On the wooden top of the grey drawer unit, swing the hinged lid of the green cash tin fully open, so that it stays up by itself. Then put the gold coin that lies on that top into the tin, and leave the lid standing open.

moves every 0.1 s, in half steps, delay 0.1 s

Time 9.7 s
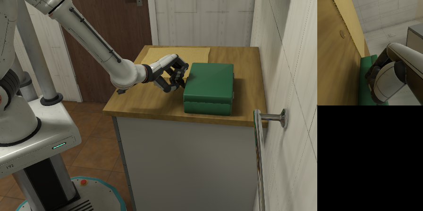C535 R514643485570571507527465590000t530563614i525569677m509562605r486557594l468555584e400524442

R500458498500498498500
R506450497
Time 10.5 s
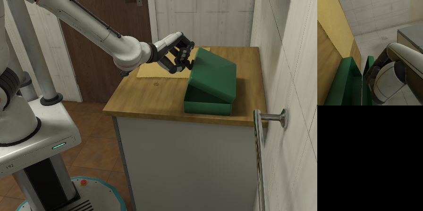C535 R522620483573568510522463590000t530563614i525567676m509562605r486557594l468555584e392520440

R554434483501494494500i499503501
R558440482501494494500
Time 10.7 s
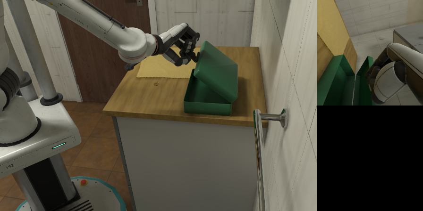C535 R528612482573567512519463591000t530563614i524568676m509562605r486557594l468555584e393521439

R562448480503494494500
R562458480503494492500
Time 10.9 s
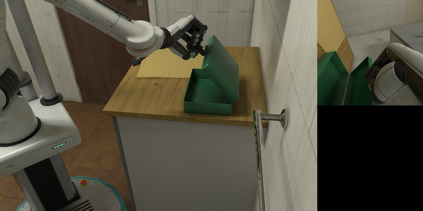C535 R535606480574565514516462591000t530563614i524569677m509562605r486557594l468555584e397522438

R564468480501496492500
R558476482501496494500i499501500
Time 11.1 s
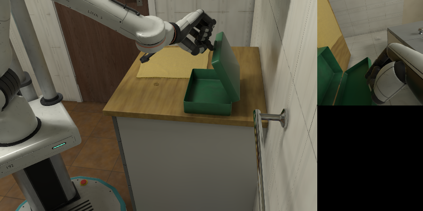C535 R544601478576563517512461591000t530563614i524569677m509562605r486557594l468555584e402525438

R552484483503496494500
R544488486503498494500i499502500
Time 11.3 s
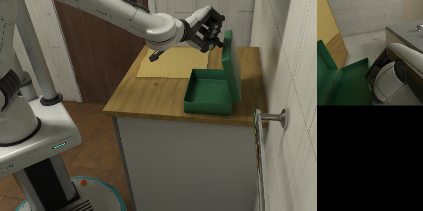C535 R549600476576562518511461591000t530563614i524570677m509562605r486557594l468555584e407527437

R531494491500498496500i501496499
R519494494500498496500i501495499
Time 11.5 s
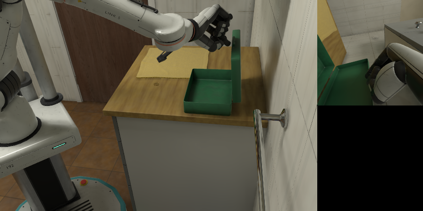C535 R554599475577561519509460591000t530563614i524570677m509562605r486557594l468555584e410529436

R508496497
Ri500501500
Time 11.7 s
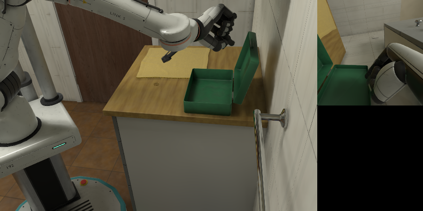C535 R555599474577561520508460591000t530563614i525567676m509562605r486557594l468555584e411530436

hold
Ri499502501
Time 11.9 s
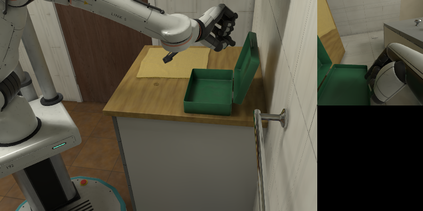C535 R556599475577560520508460591000t530563614i525566676m509562605r486557594l468555584e411530436

hold
hold
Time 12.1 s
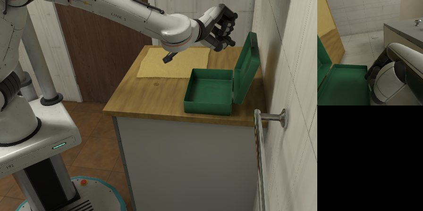C535 R556599475577560520508460591000t530563614i525567676m509562605r486557594l468555584e411530436

hold
R496496500
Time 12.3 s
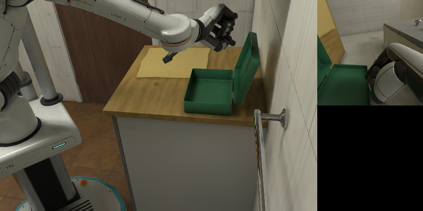C535 R556599475577560520508460591000t530563614i524568677m509562605r486557594l468555584e411530436

hold
hold
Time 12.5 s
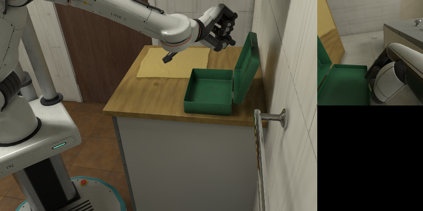C535 R555598475577560519508460591000t530563614i524568677m509562605r486557594l468555584e411530436

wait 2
Rt500500511i499512503
Rt497488541i496538506
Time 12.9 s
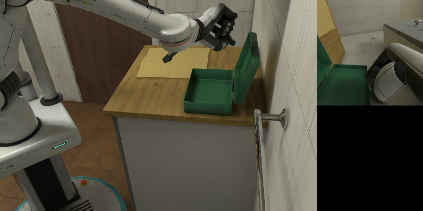C535 R555598475577560520508460591000t530563621i524575679m509562605r486557594l468555584e411530436

Rt494455560i497561503l501500500
Rt493429548i499558498
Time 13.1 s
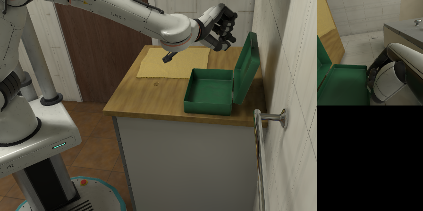C535 R555598475577560520508460591011t527551655i521604683m509562605r486557594l469555584e411530436

Rt495438521l501500500
Rt498465501i501522495l501500500
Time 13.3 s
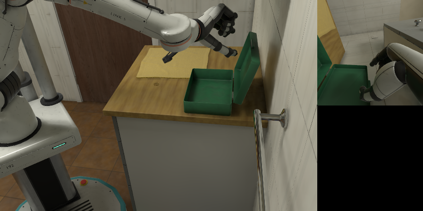C535 R556598475577560520508460591079t522499678i522637679m509562605r486557594l469555584e411530436

Rt499486497
Ri500507498
